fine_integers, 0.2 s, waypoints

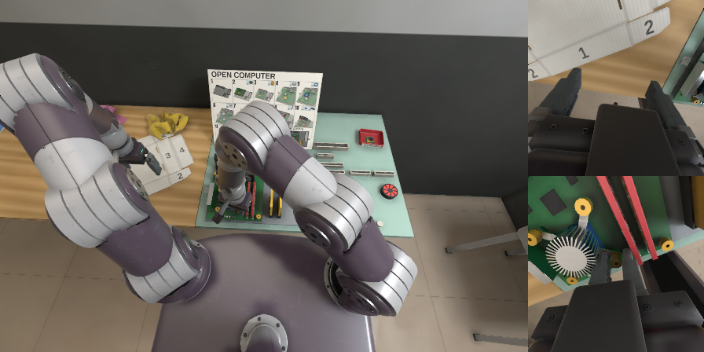R 286 108 44, -1 0 -100, -27 -96 0, 21. L 369 426 152, 1 0 -100, 0 -100 0, 94. Base. Camera 7 6 803, 48 2 -88, 5 -100 0
28625,10841,4402,31099,-4250,-88,2075,36875,42554,15207,-31393,-2,-89,9400,0,0,0

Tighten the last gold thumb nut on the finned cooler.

28614,10827,4405,31170,3473,-80,2075,36891,42555,15196,-31388,-3,-98,9400,18,-4,0
